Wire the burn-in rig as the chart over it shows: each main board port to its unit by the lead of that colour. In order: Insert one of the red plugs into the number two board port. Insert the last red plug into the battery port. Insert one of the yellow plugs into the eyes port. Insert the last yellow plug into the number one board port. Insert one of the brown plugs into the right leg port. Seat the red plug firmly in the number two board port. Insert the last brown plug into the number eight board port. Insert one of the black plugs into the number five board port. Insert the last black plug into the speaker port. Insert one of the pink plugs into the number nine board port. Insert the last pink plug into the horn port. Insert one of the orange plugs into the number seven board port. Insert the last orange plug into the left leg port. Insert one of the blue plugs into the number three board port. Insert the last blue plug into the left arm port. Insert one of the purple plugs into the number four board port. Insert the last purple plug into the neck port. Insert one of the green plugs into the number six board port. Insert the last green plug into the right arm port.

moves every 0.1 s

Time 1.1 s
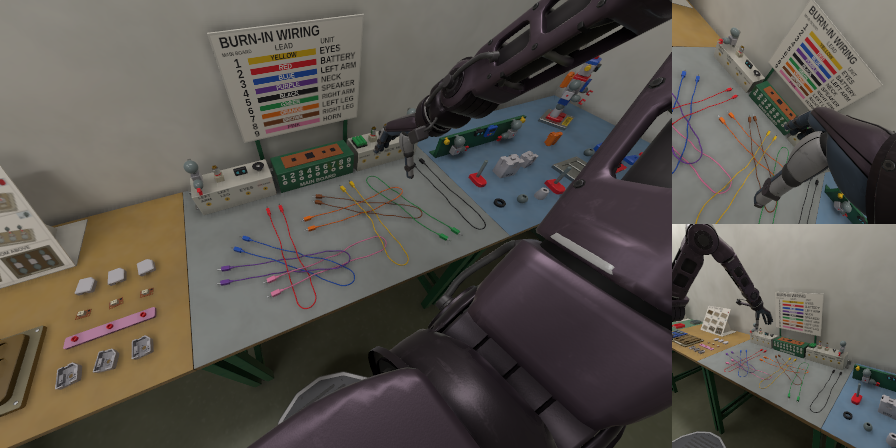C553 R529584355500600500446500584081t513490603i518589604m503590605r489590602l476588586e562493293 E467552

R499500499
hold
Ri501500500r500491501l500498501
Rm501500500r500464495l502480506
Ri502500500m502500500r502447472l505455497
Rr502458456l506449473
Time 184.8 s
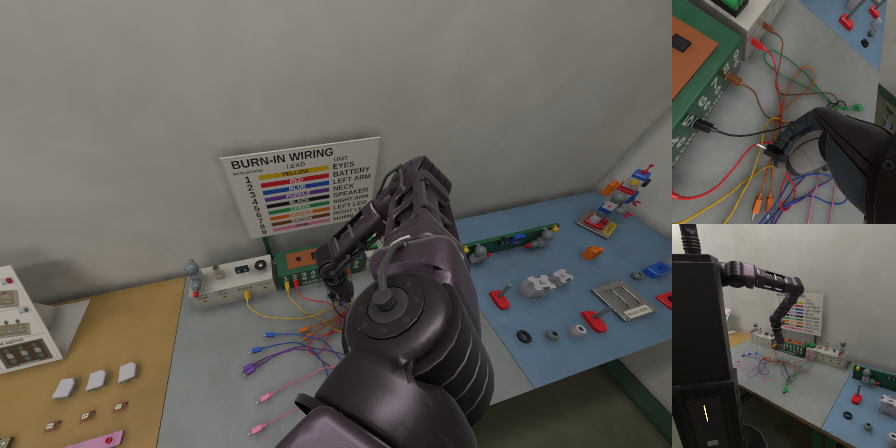C546 R496672339454589501589546500007t512531605i520549605m505550605r491536547l482535543e536571339 E440546

R436502477496496516500m500495498e472512504
R437506477496496515500t503512496e470516502
R436510478497496515500t503511496e466519500
R438516478497496513500t503513495i498491496
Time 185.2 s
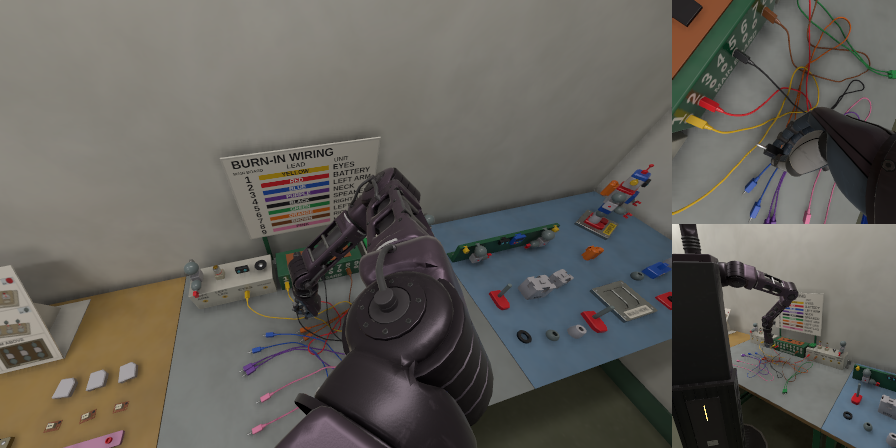C546 R468675330435576494576565502007t512531604i520549605m505550605r491536547l482535543e524577340 E440546

R440520481498497512500t503515494m500494497
R450524490498498509500t503517494i498490496m500493497
R462523498499498506500
R479515502
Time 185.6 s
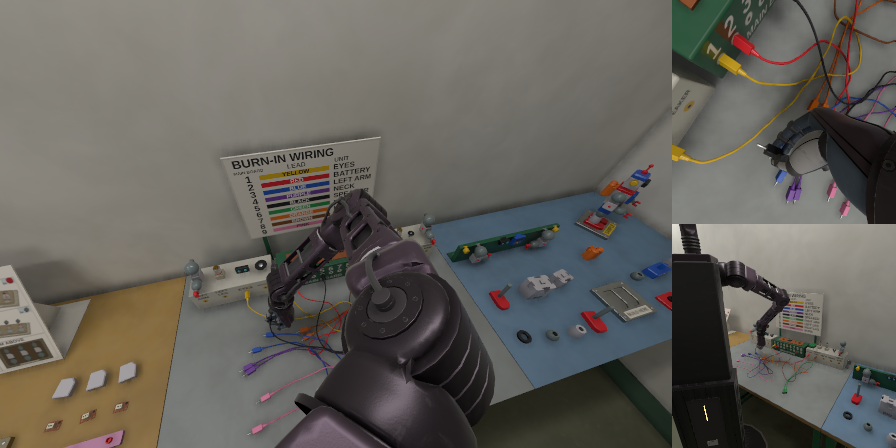C546 R449684327428568489568573503006t512531604i521549605m505550605r491536547l482535543e510587337 E440546

Ri497490496
Rt503514495i497491496m500494497
Rt503511496i498492497m500495498
hold
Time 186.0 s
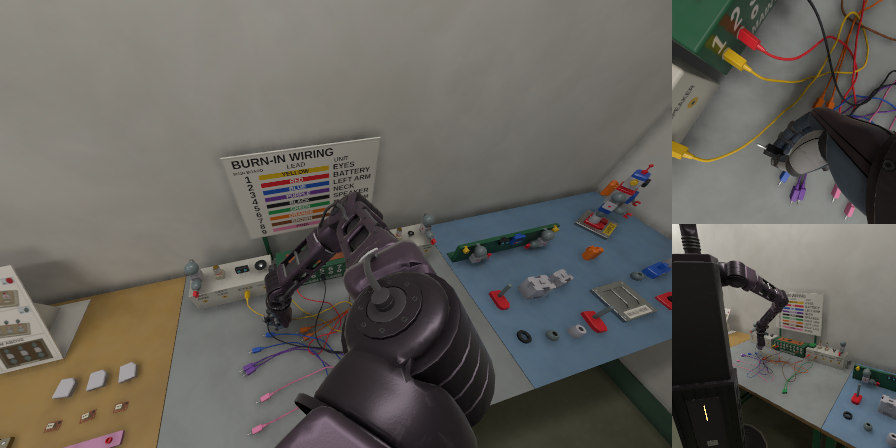C546 R448684327427568489568573503007t512531604i520549605m506550605r491536547l482535543e508588336 E440546

R500500500
R498500509499501500500
R494499522498502500500
R492499532497503500500
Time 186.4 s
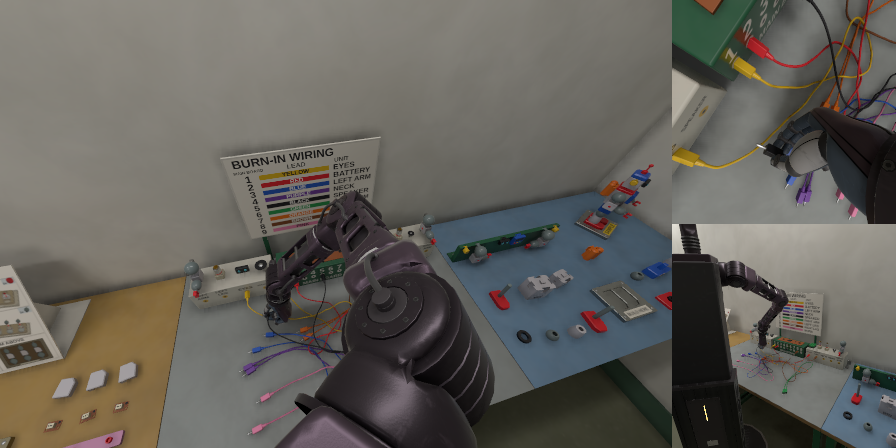C546 R447684333427568489568573501007t513530604i520549605m506550605r491536547l482535543e507588336 E440546

R491499535497503500500
R492499531497503499500t502513495
R494499524t503515495i498491497m499494498
R496499514499501500500t503516494i498490496m499493497
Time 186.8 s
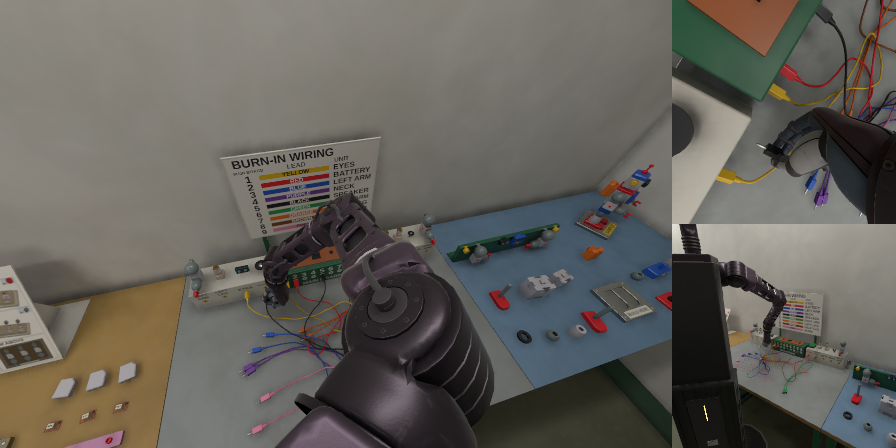C546 R445684344428568489569573496006t513531604i520549605m505550605r491536547l482535543e504589335 E440546

R498499506500501500500
Rt502511496i498492497m500496498
hold
hold
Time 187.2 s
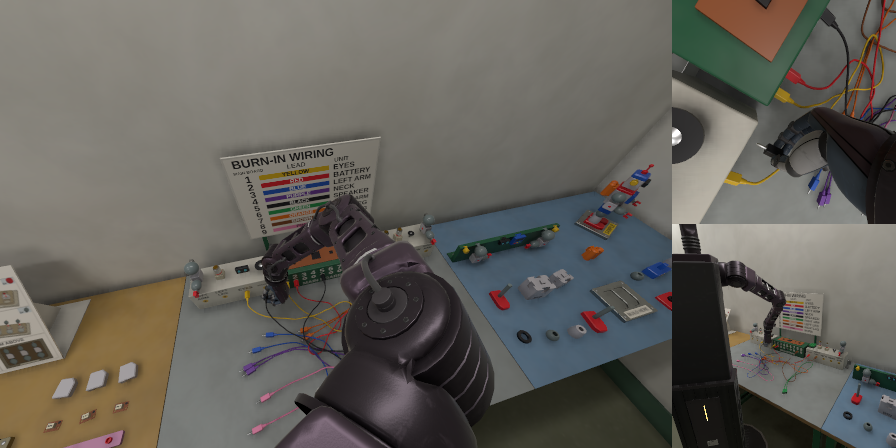C546 R444684345427568490569573495007t512530604i519549605m505550604r491536547l482535543e504589335 E440546

R500504502
R499508504500499500500
R498509505
R498506503500499500500
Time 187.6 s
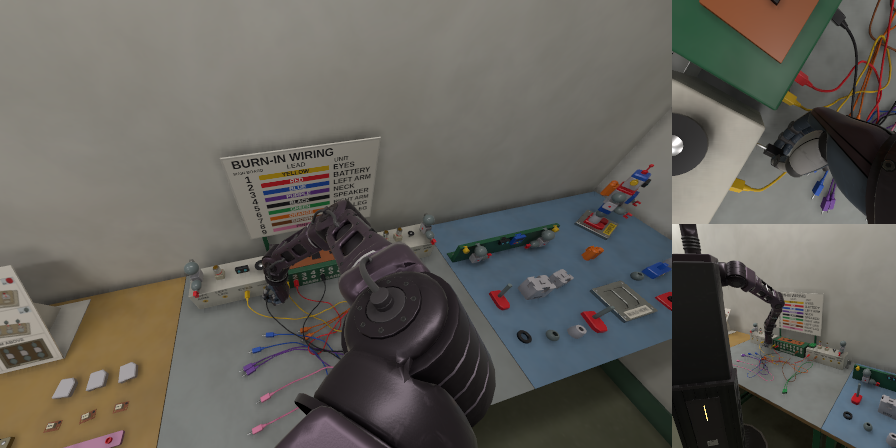C546 R444687346428568489569573496007t512530604i519549605m505550604r491536547l482535543e502592333 E440546

R499503503
R499501504
R499500504
R499499504
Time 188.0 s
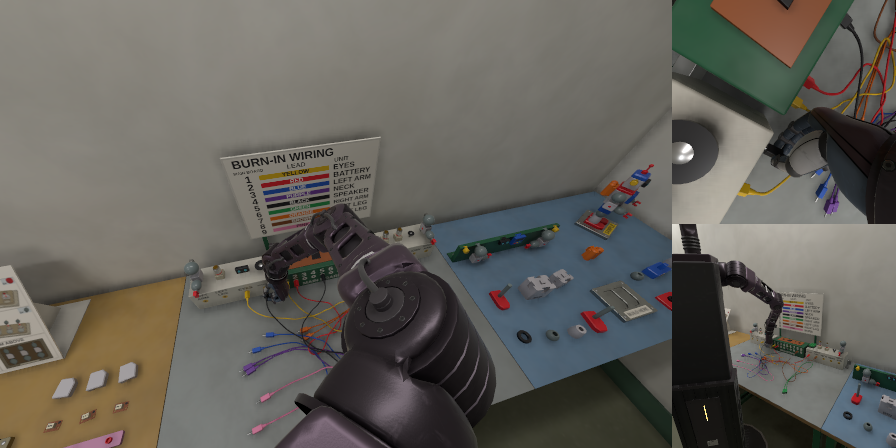C546 R443688348428568488569573496007t512530604i519549605m505550604r491536547l482535543e501593332 E440546

R499499504
R498499504
R498499503i500493498m500495498
R498499503t503512496
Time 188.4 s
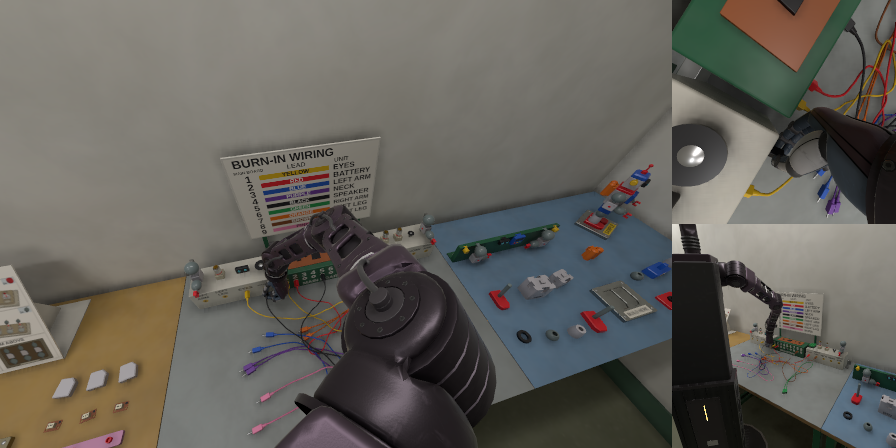C546 R443688350428568488569572496007t512531604i520549605m505550605r491536547l482535543e500593332 E440546

Rt503514495i499492497m500494497
R499499502t503515494i498491496m500493496
Rt504516494i498490496m499492496
hold
